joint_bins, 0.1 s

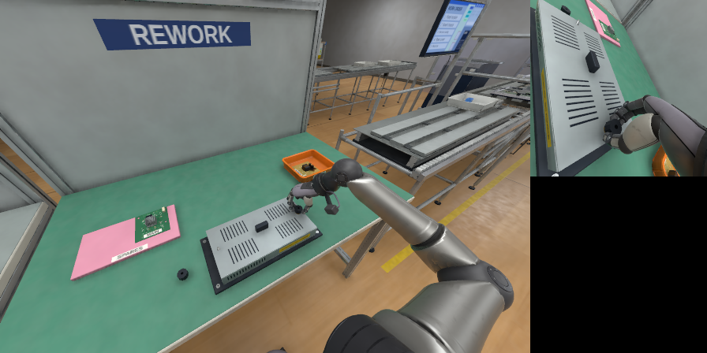R joints 146 103 51 119 -85 -74 -12, 405 -312 865, -1 0 -100, 85 53 -1, 18, tips 13 24 104, 20 55 105, 5 55 105, -9 35 49. Torso joints 622. Base. Camera 125 -42 1306, 68 -36 -63, -47 -88 0

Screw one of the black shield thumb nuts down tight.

124 123 129 139 102 118 183 11 128 128 128 128 128 128 128 128 128 128 128 128 128 128 128 128
